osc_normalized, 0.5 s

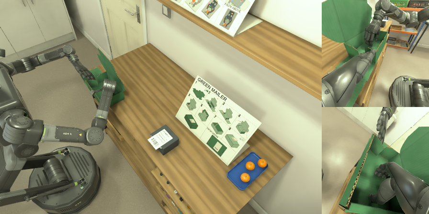R 518 -23 837, 2 1 -100, 21 98 1, 62, tips 9 8 123, 21 85 125, 4 85 125, -12 86 122, -27 88 109. L 423 209 855, -48 -37 -79, -60 80 -1, 29, tips 55 -104 75, 26 -141 100, 4 -154 101, -18 -145 98, -40 -123 85. Base. Camera 204 -1021 1932, 38 51 -78, 80 -60 0

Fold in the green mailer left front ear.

[0.002, 0.000, -0.001, 0.000, 0.000, 0.000, -0.28, 0.000, 0.000, 0.000, 0.000, 0.000, 0.000, 0.000, 0.000, 0.000, 0.000, 0.000, 0.000, 0.000, 0.000, 0.000, -0.037, -0.151, 0.045, -0.020, 0.168, -0.139, 0.37, 0.000, 0.000, 0.000, 0.001, -0.006, -0.012, 0.007, 0.000, 0.002, 0.000, 0.000, 0.000, 0.000, 0.000, 0.000, 0.000, 0.000, 0.000]
